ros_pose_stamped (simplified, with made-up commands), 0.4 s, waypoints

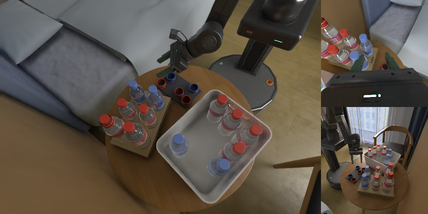R 582 -298 907, 42 -67 -61, -85 -53 0, 62. Camera 899 -9 1450, -28 -32 -90, -54 83 -12
pose: {position: {x: 0.5825, y: -0.2981, z: 0.9071}, orientation: {x: 0.783, y: -0.436, z: 0.387, w: 0.215}}
gripper: {position: 0.0616}

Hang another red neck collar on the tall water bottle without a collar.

pose: {position: {x: 0.5347, y: -0.3088, z: 0.8168}, orientation: {x: 0.774, y: -0.452, z: 0.384, w: 0.222}}
